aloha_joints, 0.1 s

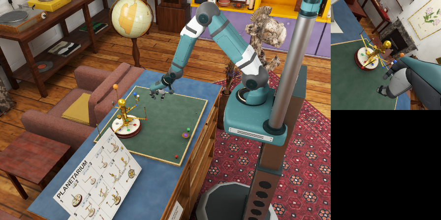R joints 6 37 124 -19 -16, 558 -48 229, 2 -17 -98, 99 12 0, 13, tips 15 27 125, 15 67 125, 7 44 74. Torso joints 863. Base. Camera 12 1090 1241, 30 -69 -66, -93 -37 -4
[0.106, 0.647, 2.164, -0.339, -0.284, 0.14, 0.015, 0.027, 0.125, 0.015, 0.067, 0.125, 0.007, 0.044, 0.074, 0.863, 0.000, 0.000, 0.000]

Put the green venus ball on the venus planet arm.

[0.130, 0.718, 2.289, -0.518, -0.223, 0.15, 0.015, 0.026, 0.125, 0.015, 0.068, 0.125, 0.007, 0.044, 0.074, 0.863, 0.000, 0.000, 0.000]
